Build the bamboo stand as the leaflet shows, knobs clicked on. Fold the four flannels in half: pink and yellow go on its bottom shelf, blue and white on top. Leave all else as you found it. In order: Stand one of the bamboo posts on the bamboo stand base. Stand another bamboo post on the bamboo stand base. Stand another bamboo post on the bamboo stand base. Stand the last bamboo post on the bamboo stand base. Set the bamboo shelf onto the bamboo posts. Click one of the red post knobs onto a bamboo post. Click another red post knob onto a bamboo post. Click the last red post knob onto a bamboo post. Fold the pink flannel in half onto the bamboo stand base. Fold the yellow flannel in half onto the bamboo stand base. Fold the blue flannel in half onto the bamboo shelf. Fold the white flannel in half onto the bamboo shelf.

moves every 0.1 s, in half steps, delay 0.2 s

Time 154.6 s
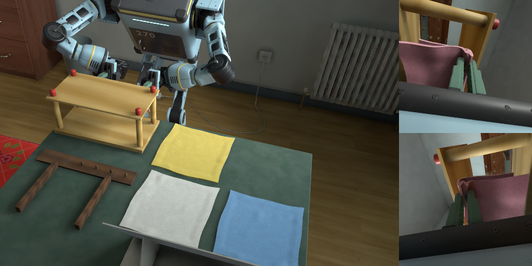C540 R407718576476472407493596473008e352698628 L455717562476472407507404527008e532701585

hold
hold
hold
hold
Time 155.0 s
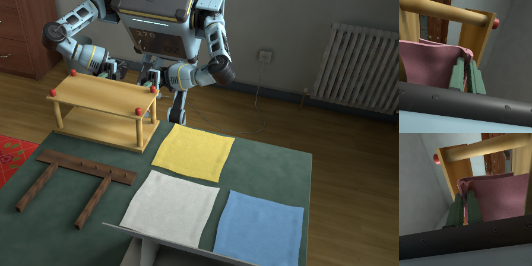C540 R407718576476472407493596473008e352698628 L455717562476472407507404527008e533701585

hold
hold
hold
hold
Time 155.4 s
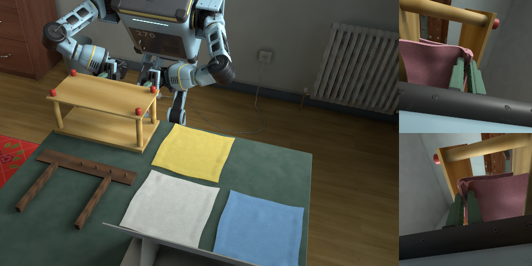C540 R407718576476472407493596473008e352698628 L455717562476472407507404527008e533701585

hold
hold
hold
hold
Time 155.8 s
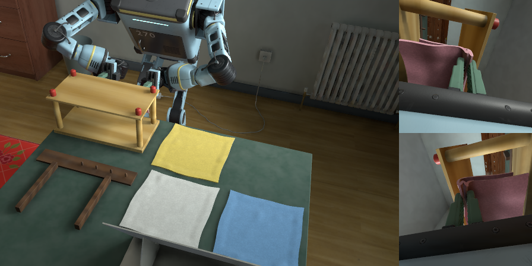C540 R407718576476472407493596473008e352698628 L455717562476472407507404527008e533701585

hold
hold
R498500498e495506505 L500500498
R497498493498500502500e494510507 L499498494498500502500
R498496491e494508507 L498496489e507510504
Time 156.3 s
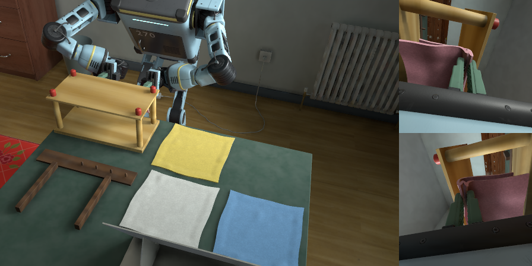C540 R407718576476472407493596473008e351699628 L455717562476472407507404527008e533701585

R498496489496500499500e495506505 L498496489496500501500e509514504
R498496489e495508505 L500496490e507510504
R498496491498500502500e494508507 L498496489498500502500e505508503
R496496491498500502500e494506507 L498496489497500504500e505508503
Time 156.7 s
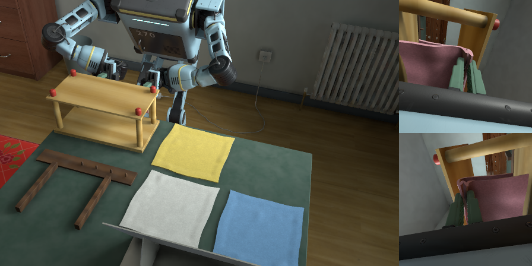C540 R407717574476470408493595471008e350701629 L455716560476470407507405529008e534703585

R496496489e495506505 L500496490e505508503
R498498489498498502500e495506505 L500496490498500502500e505508503
R498498489e495506505 L498498489e505508503
R496498489498500500500e497508505 L496498489e504508503
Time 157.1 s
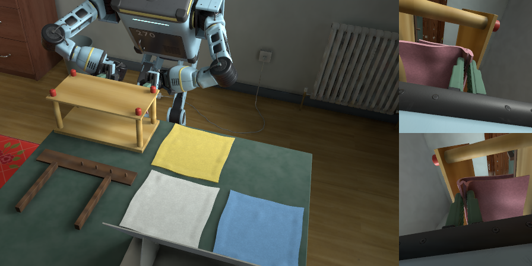C540 R406716572476469408493595470008e349702631 L455715558477469408509405530008e535705586

R496500489e497510505 L496500489e504508503
R496500489e497508505 L498500489
R496500491e497508505 L498500489
R496500491e497508505 L496498489498500500500
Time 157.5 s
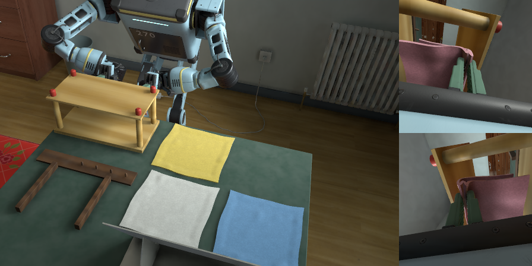C540 R406716569477468408493595469008e348704632 L454715555477468408509405530008e536706587

R496500489e497508505 L496500489
R496498489e497508505 L498500489
R496500489e497506504 L498500489
R498500489 L498500489
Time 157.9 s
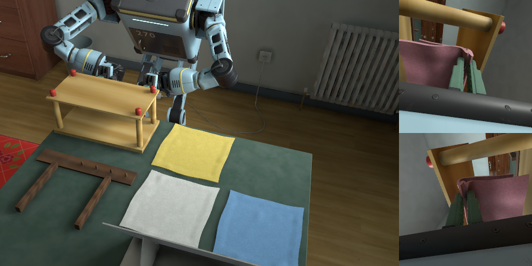C540 R405716567476468408493595469008e348705633 L453715553477468408509405531008e536706586

R498500489 L498500489
R496500489 L496500489
R496500489 L496500489
R496500489 L498500489
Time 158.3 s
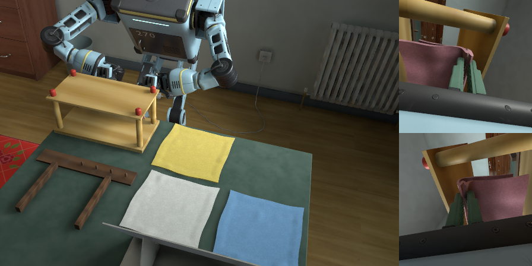C540 R404716564477468408493595469008e348706633 L453715550477468408509405531008e536705586

R498498489 L498500489
R498498489 L498500489
R496500489 L496498489
R496500489 L496498489
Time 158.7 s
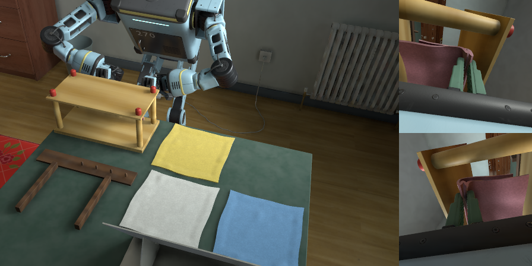C540 R404716562477468408493595469008e348705633 L452715548477468408509405531008e536705586

R496500491 L496500489
R496500491 L498500489
R496500489 L498500489
R496500489 L498500489
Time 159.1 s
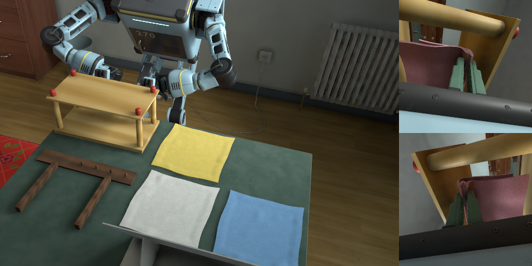C540 R403716560477468408493595469008e348705633 L451715546477468408509405531008e535705586

R496500489 L498500489
R496500489 L497500487
R496500489 L497500487e494494499
R498500489 L498500489e492494498
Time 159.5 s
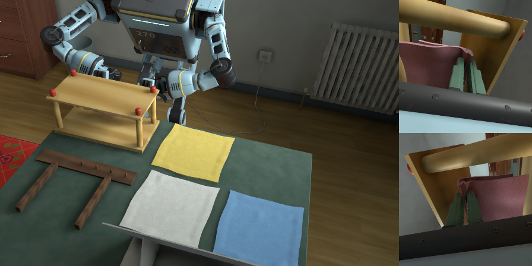C540 R402716557477468408493595469008e348705632 L451715543477468408509405531008e535705586

R498500489 L498500489
R496500489 L498500489
R496498489 L496498489
R496500491 L496500489
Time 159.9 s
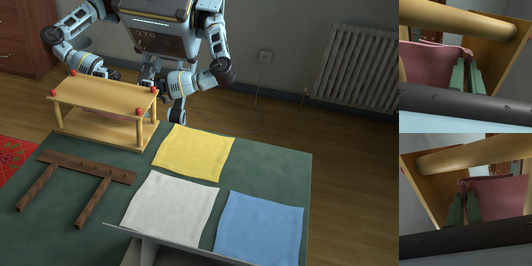C540 R402716554477468408493595469008e348705632 L450715540477468408509405531008e534704586

R496500489e503492495 L498500489
R496500489 L498500489
R496498489 L498500489
R496500489 L496500489
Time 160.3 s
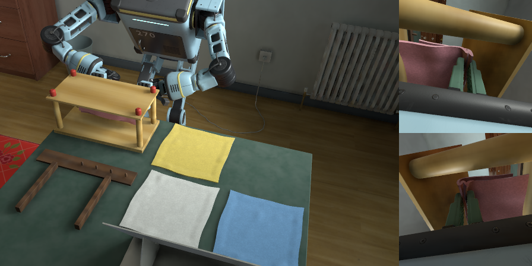C540 R401716552477468408493595469008e349704631 L450715538477468408509405531008e533704585

R496500489 L496500489
R496500489 L498500489
R498500491 L498500489
R498500491 L498500489
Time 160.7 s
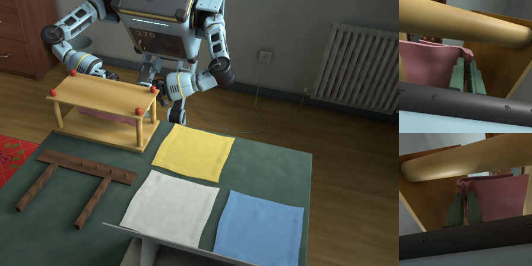C540 R400716550477468408493595469008e349704631 L449715536477468408509405531008e533704585

R496500489 L498500489
R496500489 L496500489
R496500489 L496500489
R496500489 L498500489e492496498
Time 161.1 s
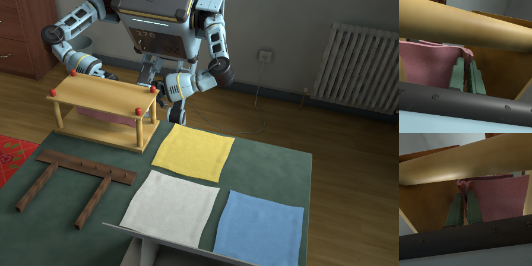C540 R400716547477468408492595469008e350704631 L448715533477468408509405531008e532704585

R498500489 L498500489e493492496
R496500489 L498500489
R496500489 L499500487
R496498489 L497498487
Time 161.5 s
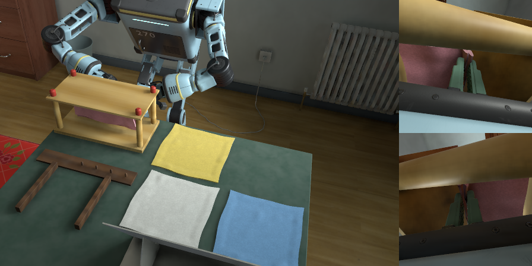C540 R399716545477468408493595469008e350704630 L448715531477468408509405531008e531703585

R496500489 L496498489
R496500491 L498500489
R498500491 L498500489
R496500489 L496500489
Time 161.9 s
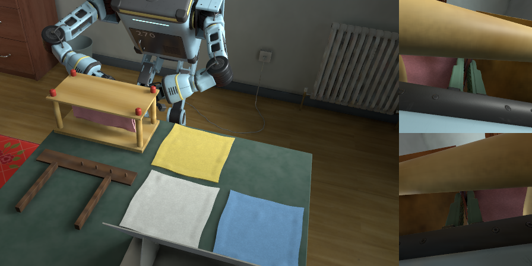C540 R399716542477468408493595469008e351704630 L447715529477468408509405531008e530703585

R496500489 L496500489
R496500489e505494495 L498500489
R496500489 L498500489
R496500489 L498500489
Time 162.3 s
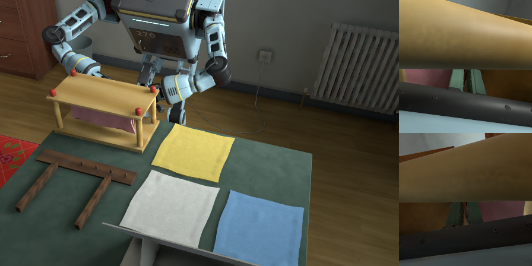C540 R398716540477468408493595469008e351703629 L446715526477468408509405531008e529703585

hold
hold
hold
hold
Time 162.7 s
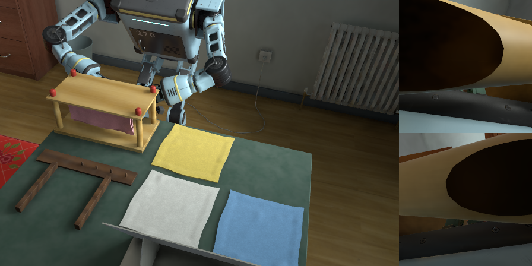C540 R398716538477468408493595469008e352703629 L446715524477468408509405531008e529703585

hold
hold
hold
hold
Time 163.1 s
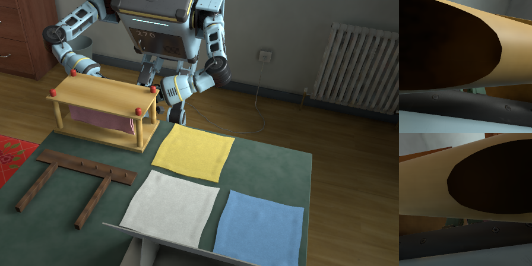C540 R398716538477468408493595469008e352703629 L446715524477468408509405531008e529703585

hold
hold
hold
hold
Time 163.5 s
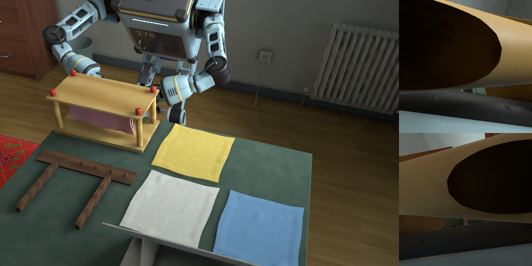C540 R398716538477468408493595469008e352703629 L446715524477468408509405531008e529703585

hold
hold
hold
hold
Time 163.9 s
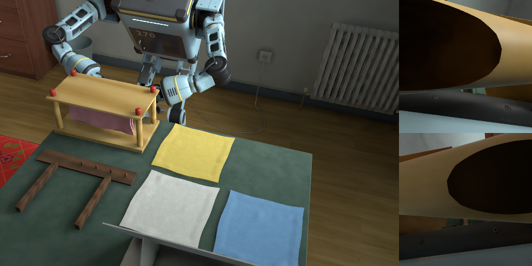C540 R398716538477468408493595469008e352703629 L446715524477468408509405531008e529703585

hold
hold
hold
hold
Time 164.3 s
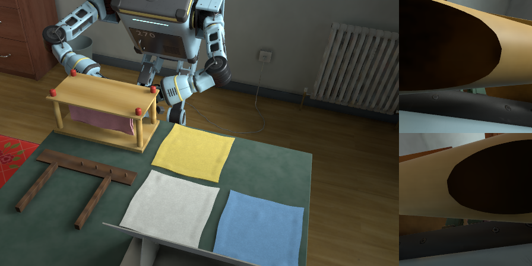C540 R398716538477468408493595469008e352703629 L446715524477468408509405531008e529703585

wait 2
R500504498504500499500 L498504498504498499500
R500508498509500498500 L498508498509498498500
R500510500511500496500 L500510500513500497500
R501512504513500495500 L502512502513500497500
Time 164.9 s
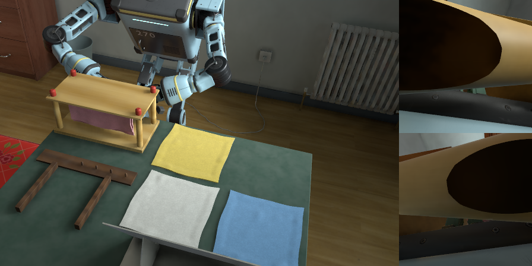C540 R398717538477471407493596472008e351703629 L446716524477471407508404528008e529703584

R503510507513500497500 L503510507511500498500
R502508509509500498500 L502510509511500498500
R502508509507500497500 L502508509509500498500
R502508509509500498500 L502508511507500497500
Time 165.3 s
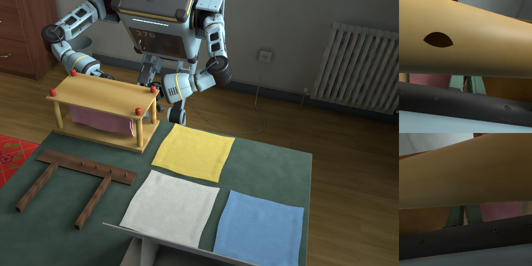C540 R398719539476479405496598480008e350702630 L446718525477479405506402520008e531702585

R502508509509500498500 L502508511509500498500
R502508509509500498500 L502508509509500498500e504492499
R504508509509500498500 L502506509509500498500e502490498
R502506509507500497500 L502506509507500497500
